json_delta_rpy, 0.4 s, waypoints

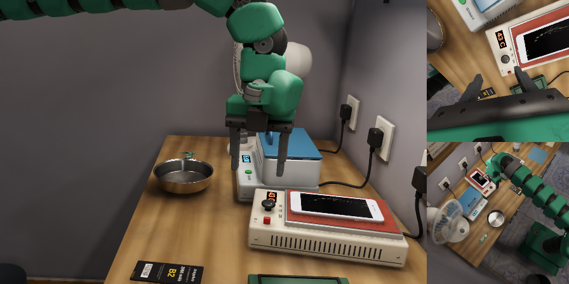R 744 25 139, 1 0 -100, 97 -26 1, 69. Camera 673 -590 405, -1 94 -34, 100 2 3

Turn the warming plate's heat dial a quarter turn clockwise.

{"arm": {"position": {"x": -28.8, "y": -0.7, "z": 35.1}, "rotation": {"roll": -0.2, "pitch": 0.5, "yaw": 0.1}}}
